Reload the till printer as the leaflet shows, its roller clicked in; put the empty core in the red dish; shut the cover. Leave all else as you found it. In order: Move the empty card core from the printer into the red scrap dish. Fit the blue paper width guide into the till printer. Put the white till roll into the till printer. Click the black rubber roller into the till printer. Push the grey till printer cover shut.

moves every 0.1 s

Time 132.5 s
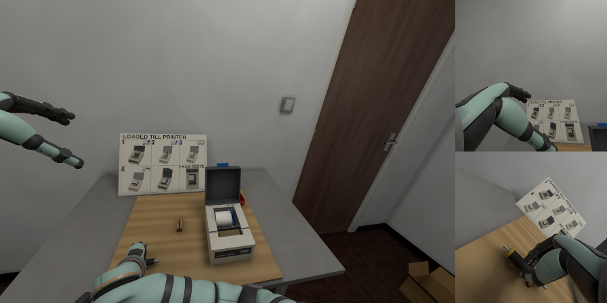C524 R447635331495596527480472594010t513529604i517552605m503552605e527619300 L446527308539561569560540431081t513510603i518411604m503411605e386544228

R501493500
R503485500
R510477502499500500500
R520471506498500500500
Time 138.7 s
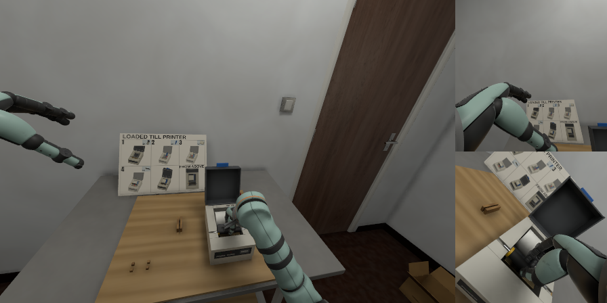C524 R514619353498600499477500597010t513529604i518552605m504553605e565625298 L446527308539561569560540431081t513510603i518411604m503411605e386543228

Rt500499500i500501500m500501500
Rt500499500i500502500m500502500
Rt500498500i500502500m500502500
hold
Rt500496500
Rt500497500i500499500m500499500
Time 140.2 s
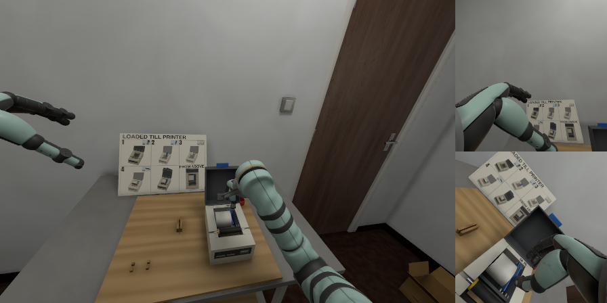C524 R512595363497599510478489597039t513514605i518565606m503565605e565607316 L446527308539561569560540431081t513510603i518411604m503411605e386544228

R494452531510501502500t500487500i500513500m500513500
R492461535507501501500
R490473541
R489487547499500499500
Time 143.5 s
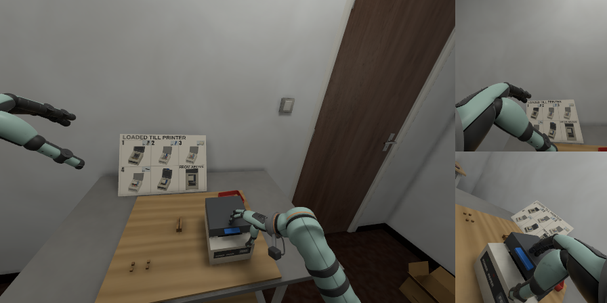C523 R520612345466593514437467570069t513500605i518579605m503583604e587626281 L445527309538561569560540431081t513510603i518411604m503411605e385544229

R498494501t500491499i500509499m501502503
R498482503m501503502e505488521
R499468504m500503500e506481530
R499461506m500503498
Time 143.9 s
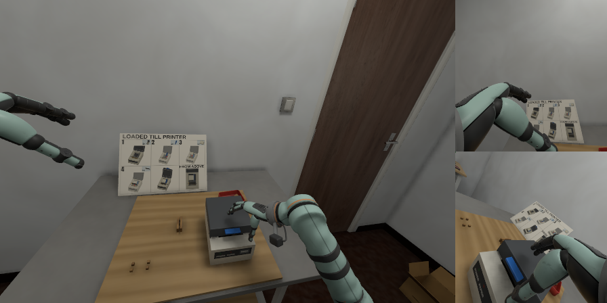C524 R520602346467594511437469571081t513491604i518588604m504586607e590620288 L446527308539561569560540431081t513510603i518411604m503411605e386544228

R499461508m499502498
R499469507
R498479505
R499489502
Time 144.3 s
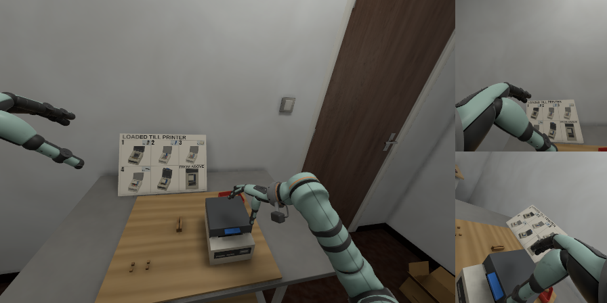C524 R519591349467594511436470571081t513491604i518588604m503588605e593609300 L446527308538561569560540431081t513510603i518411604m503411605e386544228

hold
hold
hold
hold
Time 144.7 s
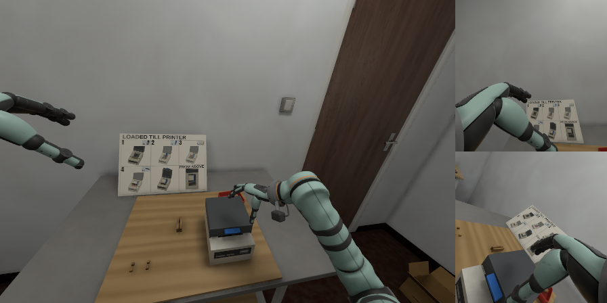C524 R519591349467594511437469571081t513491604i518588604m503588605e593609301 L446527308538561569560540431081t513510603i518411604m503411605e386544228

hold
hold
hold
hold
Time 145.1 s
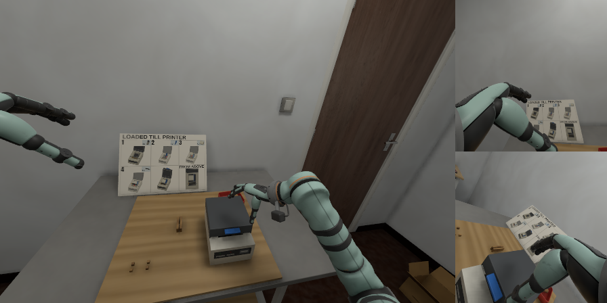C524 R519591349467594511437470571081t513491604i518588604m503588605e593609301 L446527308538561569560540431081t513510603i518411604m503411605e386544228

done
